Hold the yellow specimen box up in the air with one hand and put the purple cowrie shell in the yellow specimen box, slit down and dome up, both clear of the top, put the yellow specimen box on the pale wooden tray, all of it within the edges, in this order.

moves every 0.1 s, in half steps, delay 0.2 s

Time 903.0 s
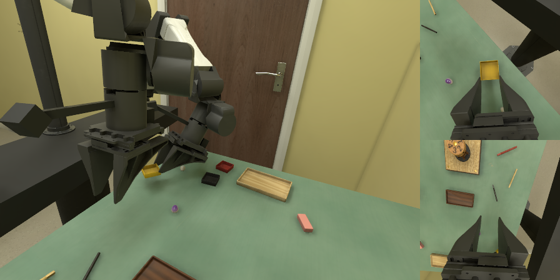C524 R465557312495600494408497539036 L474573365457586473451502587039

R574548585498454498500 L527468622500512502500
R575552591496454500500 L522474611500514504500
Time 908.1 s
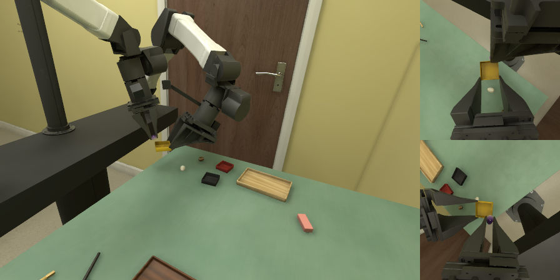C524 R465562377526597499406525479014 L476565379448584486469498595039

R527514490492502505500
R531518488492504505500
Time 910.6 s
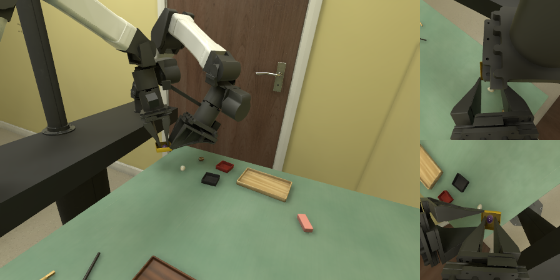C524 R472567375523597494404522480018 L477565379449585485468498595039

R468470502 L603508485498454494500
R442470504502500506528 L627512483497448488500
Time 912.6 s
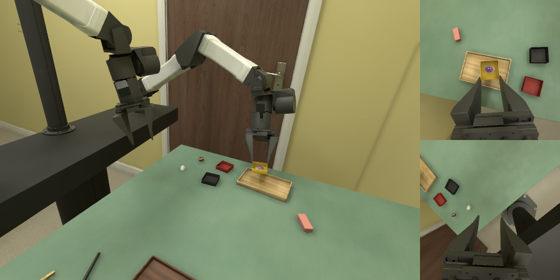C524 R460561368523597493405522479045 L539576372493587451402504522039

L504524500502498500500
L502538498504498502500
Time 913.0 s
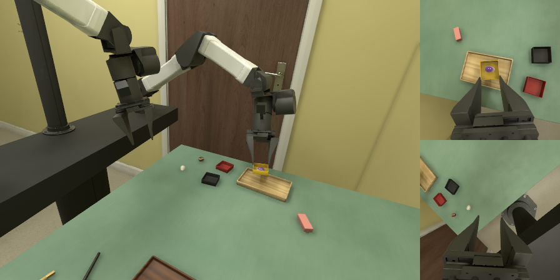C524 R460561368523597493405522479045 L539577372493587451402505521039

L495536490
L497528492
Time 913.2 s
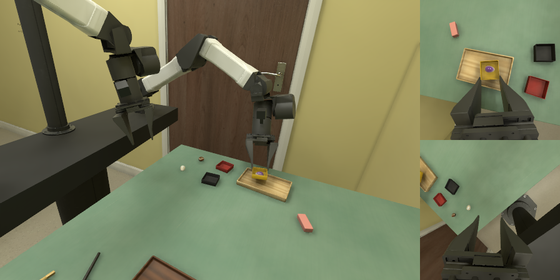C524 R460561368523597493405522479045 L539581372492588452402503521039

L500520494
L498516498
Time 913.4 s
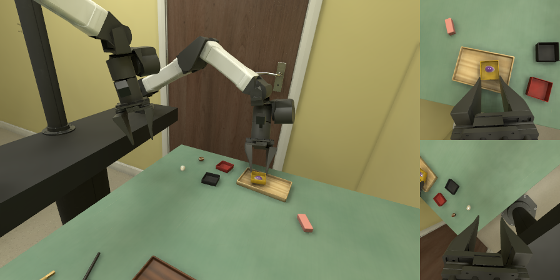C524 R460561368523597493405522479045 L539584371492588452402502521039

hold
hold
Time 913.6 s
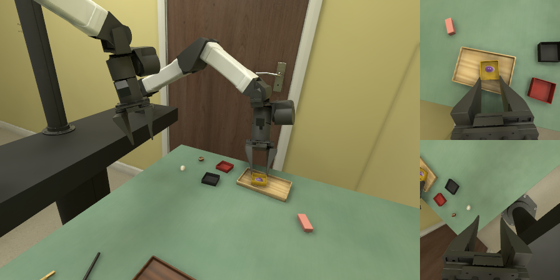C524 R460561368523597493405522479045 L539584371492587452402503521039

hold
L496512498502500502512
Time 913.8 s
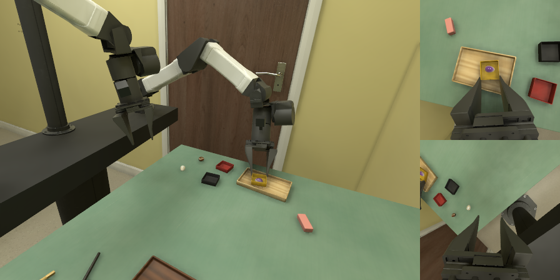C524 R460561368523597493405522479045 L539584371493587452402503521039

hold
hold
hold
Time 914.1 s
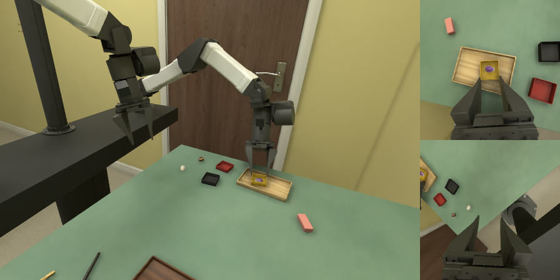C524 R460561368523597493405522479045 L539585371492587452402503521039

hold
L496502500
L498492500
L496474502
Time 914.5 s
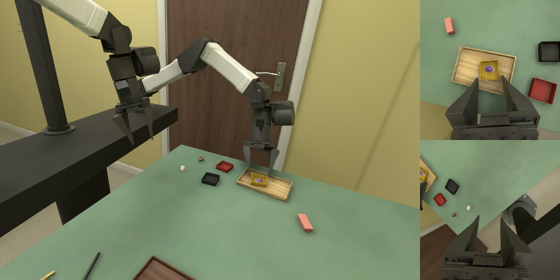C524 R460561368523597493405522479045 L539585371492587452402503521051

L496454504
L499434508
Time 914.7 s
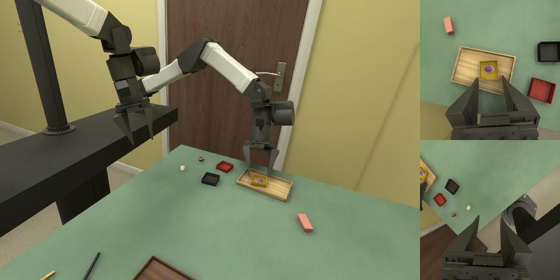C524 R460561368523597493405522479045 L539584371492588452402502521051

L505420512500502498500
L509422513
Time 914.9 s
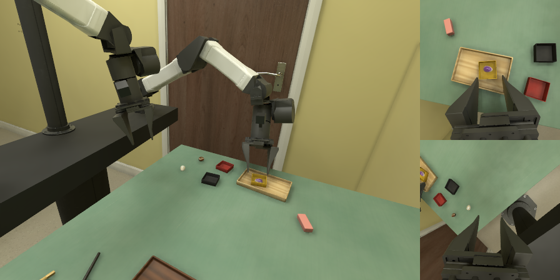C524 R460561368523597493405522479045 L539581372491588453402501521051

L511430515
L513442509
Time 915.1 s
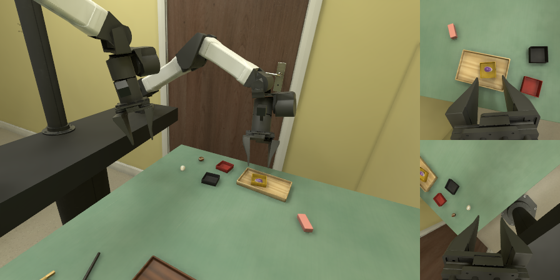C524 R460561368523597493405522479045 L538577373489588454402500522051

L510464503
hold
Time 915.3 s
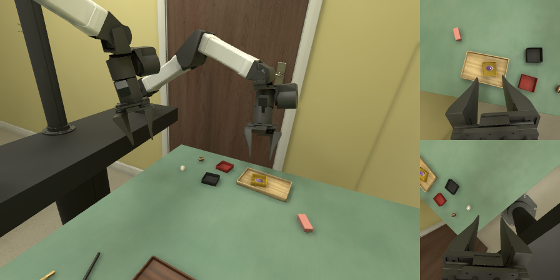C524 R460561368523597493405522479045 L539572374490588454402500522051

hold
hold
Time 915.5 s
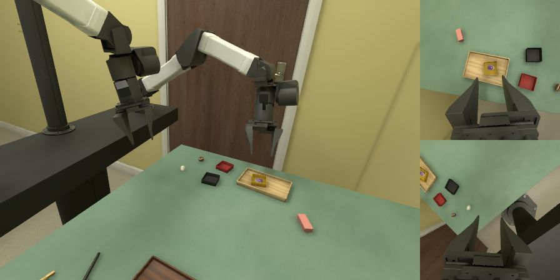C524 R460561368523597493405522479045 L540570374491588453402502522051

hold
hold
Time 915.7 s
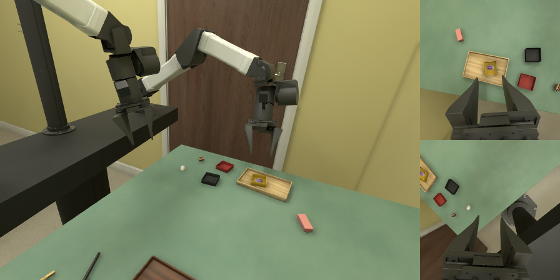C524 R460561368523597493405522479045 L540569374491588453402502522051

hold
hold
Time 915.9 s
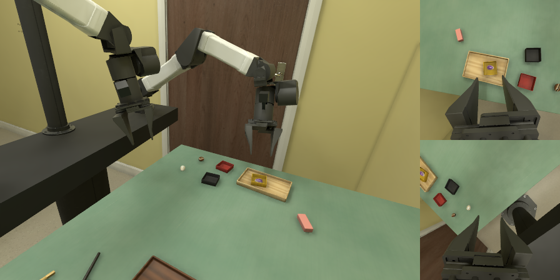C524 R460561368523597493405522479045 L540569374491588453402502522051

hold
hold
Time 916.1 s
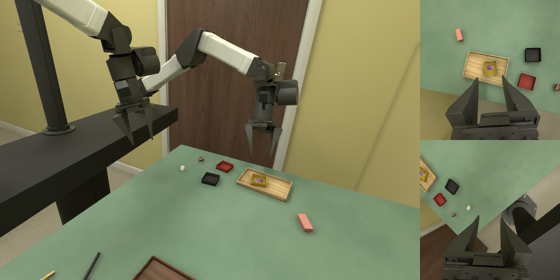C524 R460561368523597493405522479045 L540569374491588453402502522051

hold
hold
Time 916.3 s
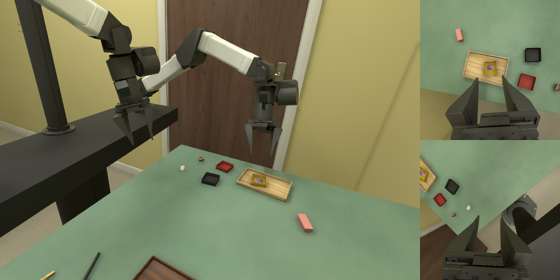C524 R460561368523597493405522479045 L540569374491588453402502522051

done
